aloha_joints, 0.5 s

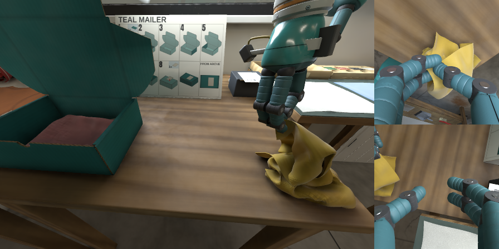R joints 63 88 -45 95 118 -77 22, 473 -330 183, 1 47 -88, 100 -3 -1, 28, tips 0 -23 146, 12 22 147, -12 22 147. L joints 115 1 -90 66 -66 72 11, 339 -216 102, -23 -7 -97, 32 -95 -1, 0, tips 0 4 141, 12 -2 143, -12 -8 145. Torso joints 447. Base. Head -12 38. Camera 190 -18 241, 77 -16 -61, -21 -98 0
[2.000, 0.022, -1.579, 1.147, -1.151, 1.251, 0.189, 0.00, 0.000, 0.004, 0.141, 0.012, -0.002, 0.143, -0.012, -0.008, 0.145, 1.107, 1.527, -0.792, 1.657, 2.066, -1.338, 0.386, 0.22, 0.000, -0.023, 0.146, 0.012, 0.022, 0.147, -0.012, 0.022, 0.147, 0.447, 0.000, 0.000, 0.000, -0.210, 0.662]

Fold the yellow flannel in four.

[2.196, 0.178, -1.585, 1.382, -1.160, 1.270, 0.579, 0.00, 0.000, -0.011, 0.134, 0.012, 0.007, 0.139, -0.012, 0.008, 0.138, 1.107, 1.528, -0.792, 1.658, 2.065, -1.339, 0.387, 0.22, 0.000, -0.023, 0.146, 0.012, 0.021, 0.146, -0.012, 0.022, 0.147, 0.447, 0.000, 0.000, 0.000, -0.211, 0.661]
